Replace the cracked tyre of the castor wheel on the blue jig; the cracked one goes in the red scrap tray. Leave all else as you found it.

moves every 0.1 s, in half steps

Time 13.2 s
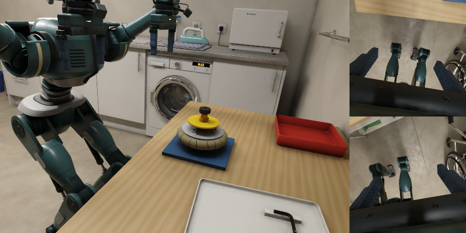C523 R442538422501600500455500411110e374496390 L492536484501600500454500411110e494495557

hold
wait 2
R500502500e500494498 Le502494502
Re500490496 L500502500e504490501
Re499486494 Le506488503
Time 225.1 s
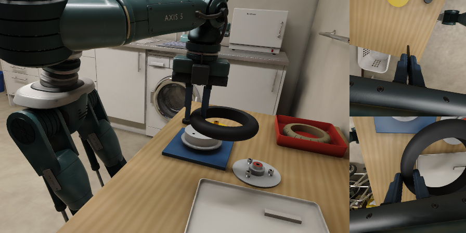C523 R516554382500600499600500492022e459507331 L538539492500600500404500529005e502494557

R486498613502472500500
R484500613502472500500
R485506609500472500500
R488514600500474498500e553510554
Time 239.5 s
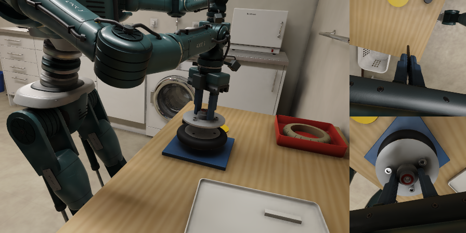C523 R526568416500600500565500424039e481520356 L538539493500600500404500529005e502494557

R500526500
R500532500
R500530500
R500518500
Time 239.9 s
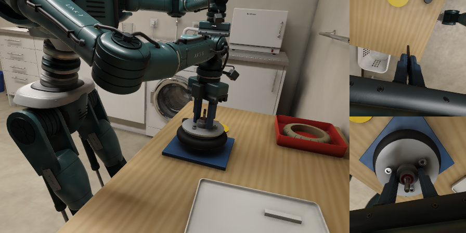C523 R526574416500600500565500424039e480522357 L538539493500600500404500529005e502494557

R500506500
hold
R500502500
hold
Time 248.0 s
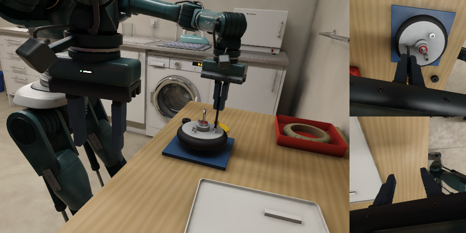C523 R477549334500600500402500519049e403485320 L536561415500600500415500553005e516503487

L502500498500598500500
L502500498500606498500
L502500498498608498500
L501500496500608500500
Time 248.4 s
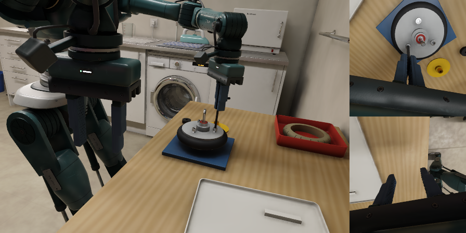C523 R476549334500600500402500519049e403485320 L537561414500600500479500598005e515502486

L500500496500608500500
L498500496500608498500
L498500498498610498500
L498500498500610500500
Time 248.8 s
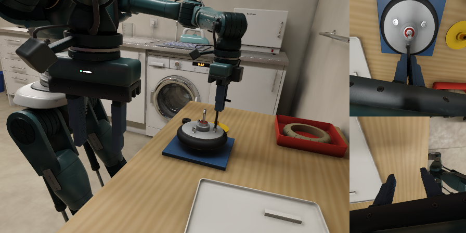C523 R477549334500600500402500519049e403485320 L536561413501600500557500582005e515501485

L498500498500608500500
L498500498500608500500
L496500499500608500500
L496500500500608500500
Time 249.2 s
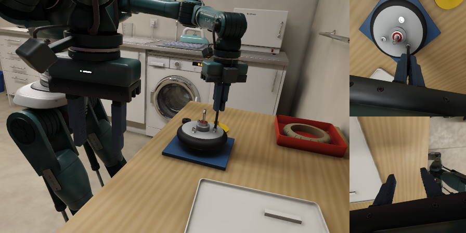C523 R477549334500600500402500519049e403485320 L536561413500600500597500524005e515500485

L496500500500608500500
L496500502500608500500
L496500502500610500500
L496500502500610500500
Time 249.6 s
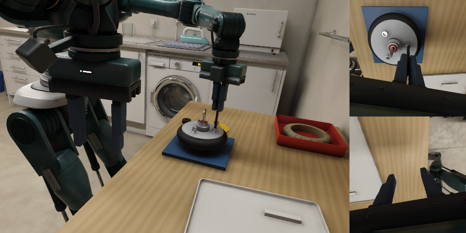C523 R477549334500600500402500519049e403485320 L535561413500600500584500445005e516500485

L499500504500610500500
L499500504500608500500
L499500504500608500500
L500500504500608500500
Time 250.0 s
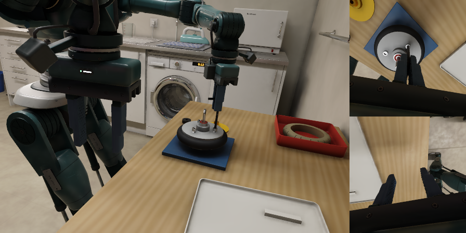C523 R477549334500600500402500519049e403485320 L535561414500600500506500400005e516499486

L500500504500608500500
L500500504500608498500
L502500504500606498500
L502500502500588500500
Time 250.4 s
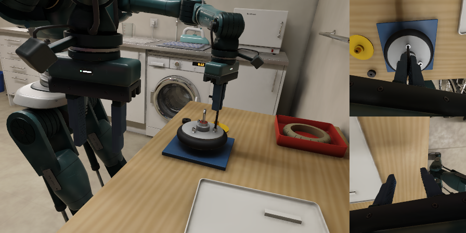C523 R476549334500600500402500519049e403485320 L535561415500600500433500425005e516499487

L502498502500564500500
L500492500500532498500
L500486500500502500500
L500488500500474500500
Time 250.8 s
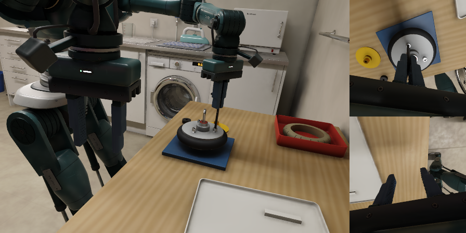C523 R476549334500600500402500519049e403485320 L535560415500600500422500437005e516498487

L498494498500452500500
L498498498500422500500
L498498496500398502500
L498500496500388502500
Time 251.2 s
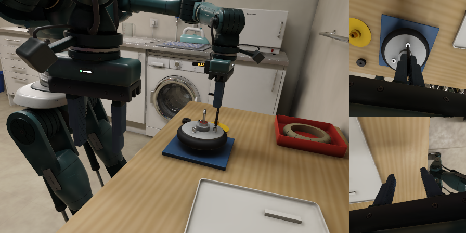C523 R476549334500600500402500519049e403485320 L535559414500600500475500403005e516497487

L500500496502386500500
L501500496502386500500
L501500496500384500500
L502500498500386500500
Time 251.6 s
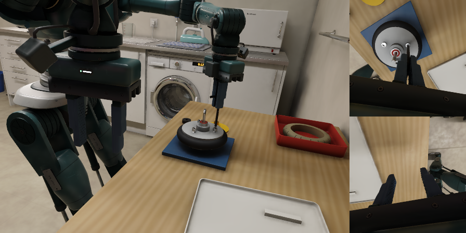C523 R477549334500600500402500519049e403485320 L535559413500600500558500418005e516498485

L502500498500386502500
L504500498500384502500
L504500498500384500500
L504500500500386500500
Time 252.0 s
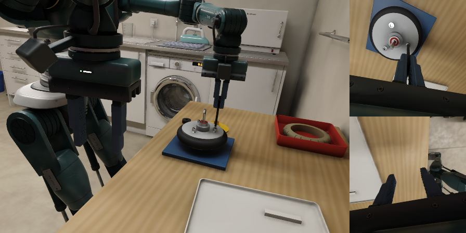C523 R477549334500600500402500519049e403485320 L535559413500600500600500491005e516498485

L504500500500386500500
L504500501500386500500
L502500502500386502500
L502500504500384502500
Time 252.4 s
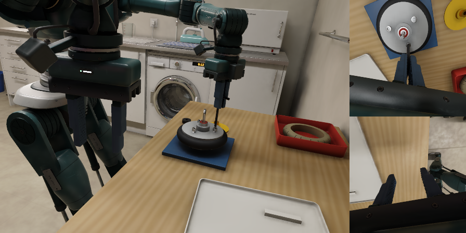C523 R477549334500600500402500519049e403485320 L536559413500600500571500570005e516499485

L502500504502384502500
L502500504502386500500
L500500504502386500500
L500500504500384502500
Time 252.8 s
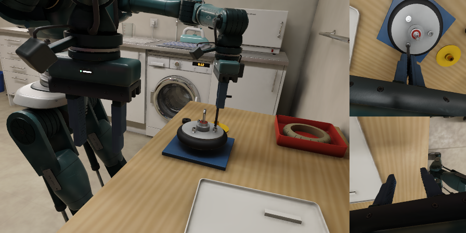C523 R476549334500600500402500519049e403485320 L537559414500600500492500600005e516499486

L500500504500384502500e500510504
L499500504500386500500
L496500502502388500500
L496500500502406502500
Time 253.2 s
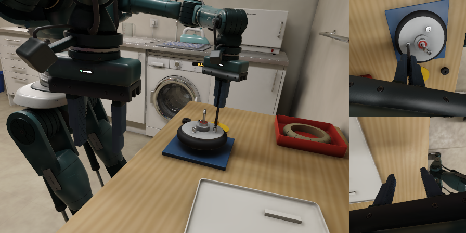C523 R476549334500600500402500519049e403485320 L536559415500600500420500560005e516500487

L498500500500430502500
L498500500500460500500
L500500500500482500500
hold
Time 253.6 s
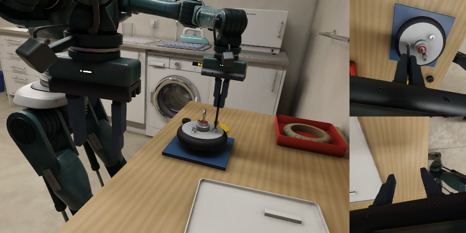C523 R477549334500600500402500519049e403485320 L536559415500600500407500538005e516501487

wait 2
L500502502
L498504502
L500508500
L500512500
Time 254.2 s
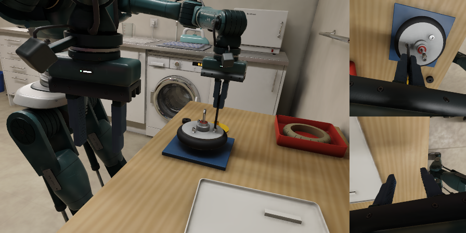C523 R477549334500600500402500519049e403485320 L536560415500600500407500537005e516501487

hold
hold
L500500500
hold
L500500500500504500500
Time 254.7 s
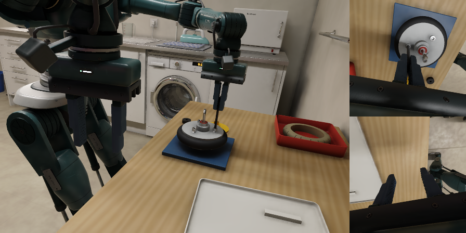C523 R477549334500600500402500519049e403485320 L536561415500600500407500538005e516502487

L500500500500526500500
L502500500500554500500
L502500498500582500500
L502500498500604498500
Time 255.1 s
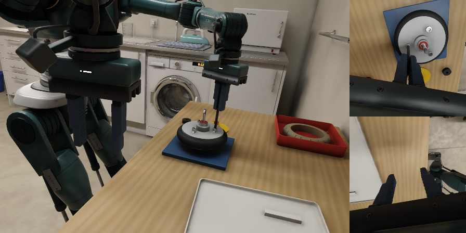C523 R477549334500600500402500519049e403485320 L536561415500600500435500576005e516502486

L502500498498614498500
L500500496498616500500
L500500496500616500500
L498500496500616498500
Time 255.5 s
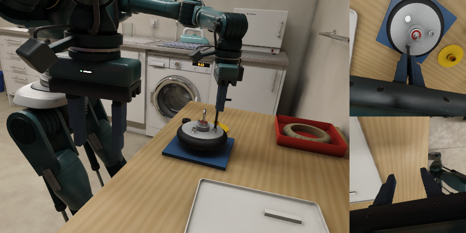C523 R477549334500600500402500519049e403485320 L537561414500600500517500599005e515501485

L498500496500616500500
L498500498500614500500
L498500498498616500500
L496500499498616500500
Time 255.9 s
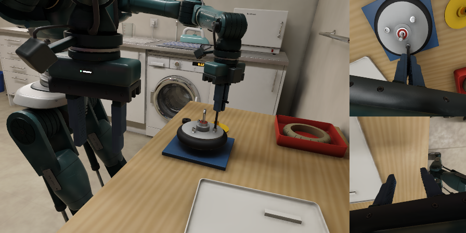C523 R477549334500600500402500519049e403485320 L536561413500600500580500559005e515500485

L496500500500616500500
L496500500500616500500
L496500500500616500500
L496500502500614500500
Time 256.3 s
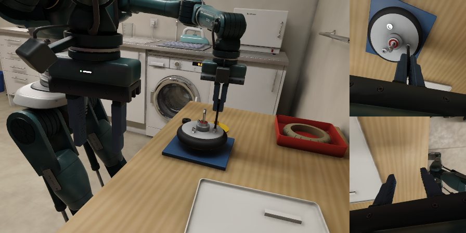C523 R477549334500600500402500519049e403485320 L535561413500600500594500466005e515499485

L496500502500614500500
L497500504500616500500
L497500504500616498500
L499500504500616500500
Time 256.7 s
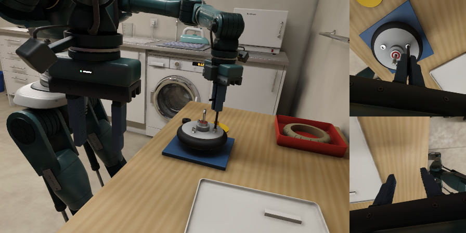C523 R477549334500600500402500519049e403485320 L535562414500600500534499406005e516499486

L500500504500616500500
L500500504500616500500
L500500504500616498500
L500500504500610498500
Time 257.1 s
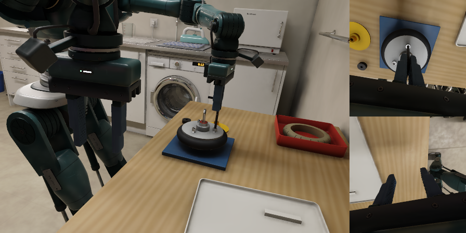C523 R477549334500600500402500519049e403485320 L535562414500600500459500409005e516498487

L502500504500592500500
L502500502500570500500
L500494502
L500488500502502500500
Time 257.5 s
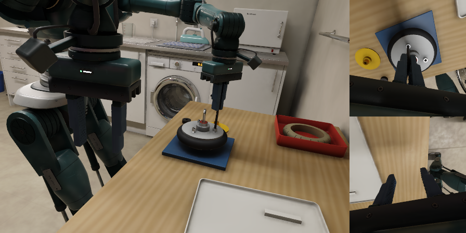C523 R477549334500600500402500519049e403485320 L535561415500600500420500440005e516498487

L500488500502474500500
L498492498500452500500
L498496498500422500500
L498498496500398500500
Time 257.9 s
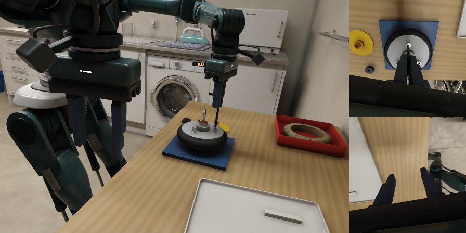C523 R477549334500600500402500519049e403485320 L535559415500600500455500411005e516497487

L500500496500388500500
L500500496500386502500
L500500496500384502500
L500500496500386500500
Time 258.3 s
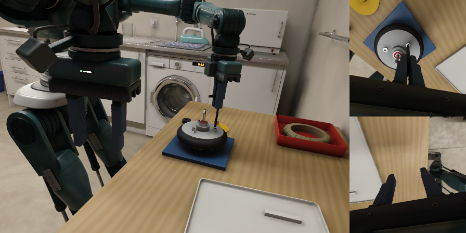C523 R477549334500600500402500519049e403485320 L535559414500600500529500404005e516497486

L501500496500386500500
L504500498500384500500
L504500500500384502500
L504500500500386502500
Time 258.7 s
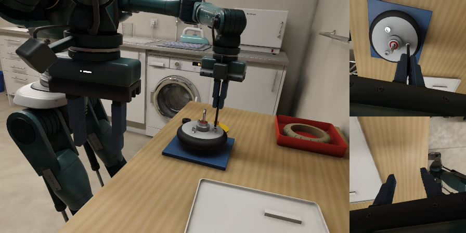C523 R477549334500600500402500519049e403485320 L535559413500600500595500470005e516498485

L504500500502386500500
L504500500502384500500
L504500501500384500500
L504500501500386502500
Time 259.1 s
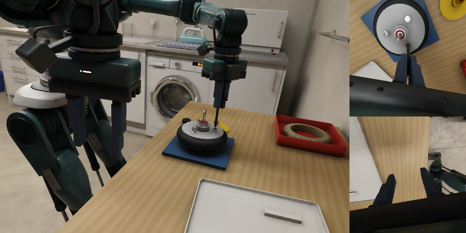C523 R477549334500600500402500519049e403485320 L536559413500600500584500554005e516498485

L502500502500386502500
L502500502500386500500
L502500504502384500500
L500500504502384502500
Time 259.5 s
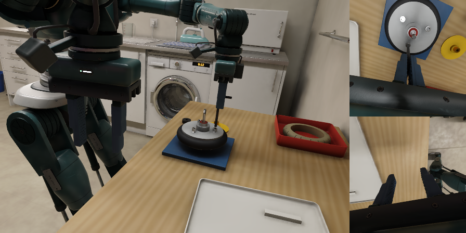C523 R477549334500600500402500519049e403485320 L537559414500600500513500599005e516498485

L499500504500386502500
L499500504500386500500
L499500504500384500500
L498500502500388502500e500510502
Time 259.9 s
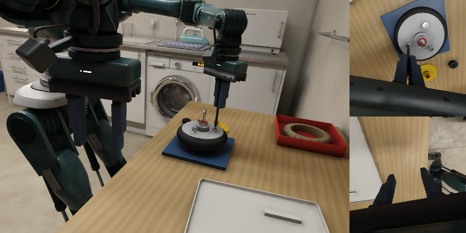C523 R477549334500600500402500519049e403485320 L536559415500600500433500574005e516499487

L498500500500406502500
L498500502502430500500
L498498502502460500500
L500498500500482500500
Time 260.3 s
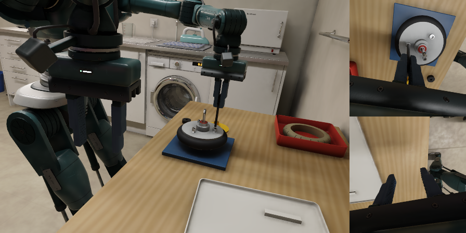C523 R476549334500600500402500519049e403485320 L536559415500600500407500538005e516500487

hold
L500500500
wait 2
L498504500
L498506500
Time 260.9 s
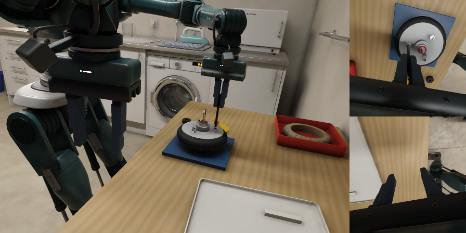C523 R477549334500600500402500519049e403485320 L536560415500600500407500537005e516500487

L500510500
L500512500
hold
hold
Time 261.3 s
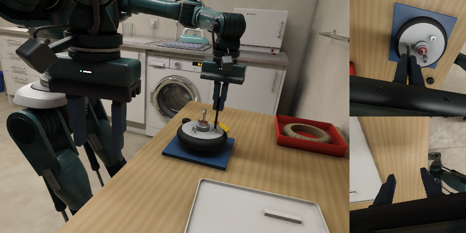C523 R477549334500600500402500519049e403485320 L536562415500600500407500537005e516501487

hold
L500500500500526502500
L502500500500556502500
L502500498500584500500
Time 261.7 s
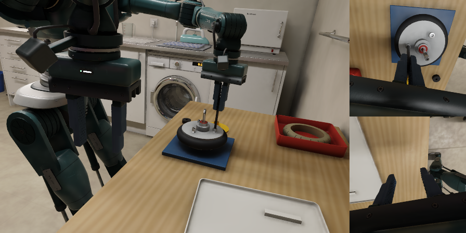C523 R477549334500600500402500519049e403485320 L536562415500600500416500555005e516501487

L502500498500606498500
L502500498500614498500
L501500496500616500500
L500500496500616500500
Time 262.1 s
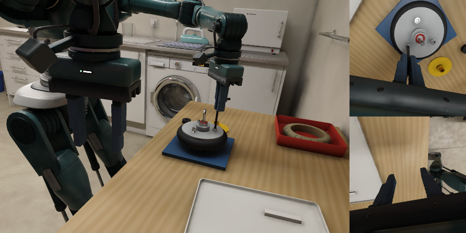C523 R477549334500600500402500519049e403485320 L537562414500600500484500599005e516500486

L500500496498616500500
L498500498498616500500
L498500498500616500500
L496500499500616500500
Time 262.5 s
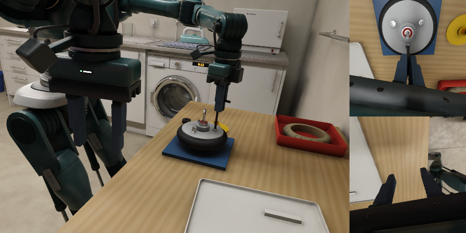C523 R477549334500600500402500519049e403485320 L536562413500600500557500582005e515500485

L496500499500616500500
L496500500500616500500
L496500500500616500500
L496500502500616500500
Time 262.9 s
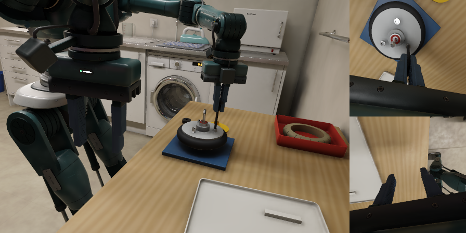C523 R477549334500600500402500519049e403485320 L536562413500600500600500508005e515499485

L496500502500616500500
L496500502500614500500
L497500504500614500500
L497500504500616500500
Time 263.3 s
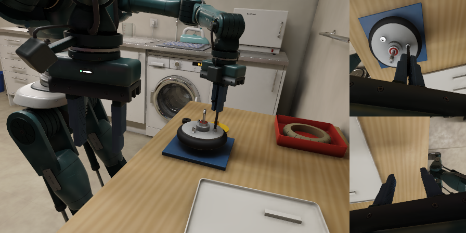C523 R477549334500600500402500519049e403485320 L535562413500600500570500429005e516499486

L499500504500616500500
L499500504500616500500
L500500504500616500500
L500500504500616498500
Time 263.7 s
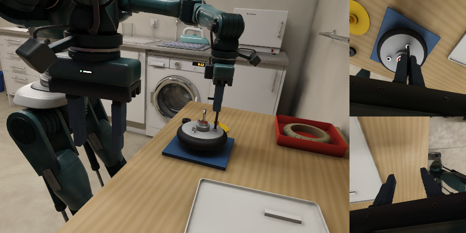C523 R477549334500600500402500519049e403485320 L535562414500600500479500402005e516498486

L500500504500612498500
L502500504500594500500
L502500502500570500500
L500494502502534500500
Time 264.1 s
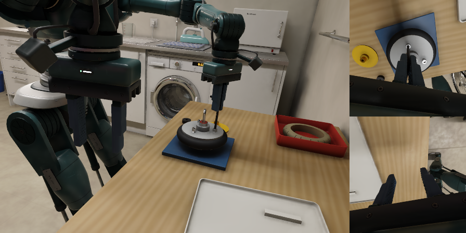C523 R477549334500600500402500519049e403485320 L535562415500600500424499435005e516498487

L500488500502502500500
L498488500500474500500
L498492498500452500500
L500496498500422500500
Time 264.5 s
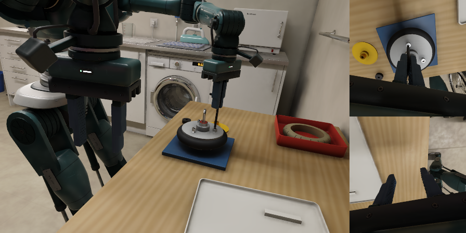C523 R476549334500600500402500519049e403485320 L535560415500600500432500427005e516497487

L500498496500398500500
L498500496500388500500
L498500496500386502500
L500500496500386502500
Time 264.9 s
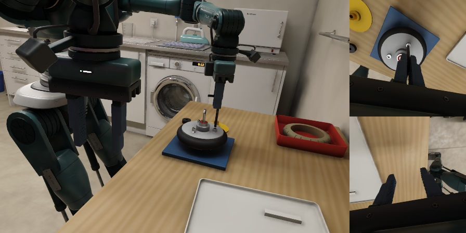C523 R476549334500600500402500519049e403485320 L535560414500600500506500400005e516497486

L501500496500386500500
L501500496500384500500
L504500498500384500500
L504500498500386502500
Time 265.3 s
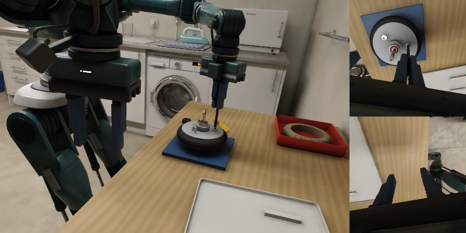C523 R476549334500600500402500519049e403485320 L535560413500600500580500440005e516497486

L504500500500386502500
L504500500502384500500
L504500500502384500500
L504500501500386500500
